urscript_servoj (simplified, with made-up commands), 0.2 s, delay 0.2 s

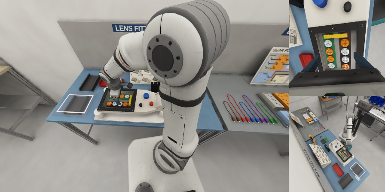R joints -38 9 122 -14 41 -31, 426 240 141, 21 -4 -98, -96 20 -22, 104. Torso joints 480. Base. Head -8 51. Camera -1 139 641, 62 -9 -78, -14 -99 0
servoj([-0.6621, 0.1600, 2.1287, -0.2441, 0.7207, -0.5345])
rq_move(14)
set_torso([0.480])
set_base([0.000, 0.000, 0.0000])
set_head([-0.1411, 0.8896])

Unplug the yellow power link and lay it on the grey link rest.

servoj([-0.4570, 0.1973, 2.1243, -0.0079, 0.8078, -0.9128])
set_base([0.000, 0.000, -0.0001])
